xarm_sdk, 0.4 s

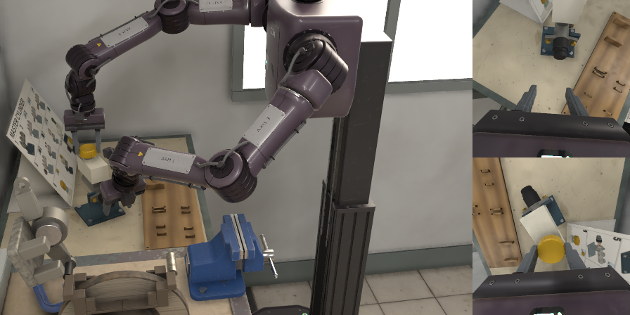R 635 -180 1000, 0 -1 -100, 100 6 0, 51. L 546 29 931, 22 -42 -88, -89 -46 0, 56. Base. Camera 421 1439 1880, -12 -86 -49, -99 13 2
right.set_servo_cartesian([635.1, -180.3, 1000.4, 179.9, 0.4, 93.4])
right.set_gripper_position(391)
left.set_servo_cartesian([545.5, 28.9, 930.8, -179.9, -27.9, -62.8])
left.set_gripper_position(430)
base.move(0.0, 0.0, 0.0)

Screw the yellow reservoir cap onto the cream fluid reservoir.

right.set_servo_cartesian([635.3, -179.6, 997.5, 179.5, 0.2, 79.9])
right.set_gripper_position(316)
left.set_servo_cartesian([546.2, 28.6, 930.3, -180.0, -27.9, -62.8])
